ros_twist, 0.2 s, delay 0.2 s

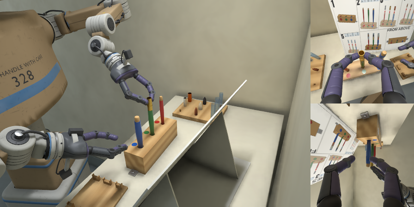R 401 -180 137, 68 61 -41, -67 74 0, 36, tips 0 -26 146, 0 26 147. L 466 -40 193, 66 -48 -58, -58 -81 0, 9, tips 0 11 146, 0 -14 146. Base. Camera 588 -657 509, -14 87 -47, 99 12 -7

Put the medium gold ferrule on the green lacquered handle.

right_twist: {linear: {x: 0.000, y: 0.000, z: 0.000}, angular: {x: 0.00, y: 0.00, z: 0.00}}
right_gripper: {position: 0.036}
right_thumb: {thumb_x: 0.000, thumb_y: 0.000, thumb_z: 0.000}
right_index: {index_x: 0.000, index_y: 0.000, index_z: 0.000}
left_twist: {linear: {x: 0.009, y: 0.000, z: 0.041}, angular: {x: 0.00, y: 0.00, z: 0.00}}
left_gripper: {position: 0.013}
left_thumb: {thumb_x: 0.000, thumb_y: 0.033, thumb_z: 0.007}
left_index: {index_x: 0.000, index_y: -0.040, index_z: 0.009}
cmd_vel: {linear: {x: 0.000, y: 0.000}, angular: {z: 0.00}}
